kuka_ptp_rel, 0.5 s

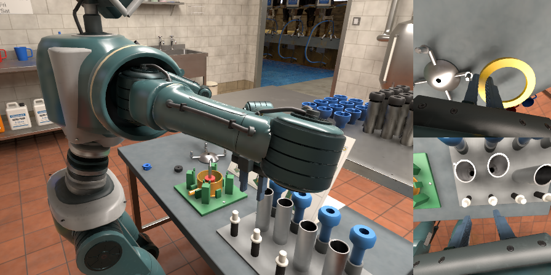R joints 83 77 -98 136 -102 80 50, 300 -280 185, 0 0 -100, 17 -99 0, 44. L joints 77 42 -105 64 91 -65 -24, 545 329 67, 0 0 -100, 74 67 0, 14. Torso joints 433. Base. Camera -132 -722 601, 50 76 -40, 84 -55 1

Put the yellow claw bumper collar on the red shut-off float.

R: PTP_REL {A1 0.15, A2 0.06, A3 0.11, A4 0.06, A5 0.21, A6 0.15, A7 -0.04}
L: PTP_REL {A1 5.45, A2 -0.79, A3 -0.88, A4 21.82, A5 -5.79, A6 -4.46, A7 13.86}
L: GRIP(0.0)
SET_torso({t1 -1.2})
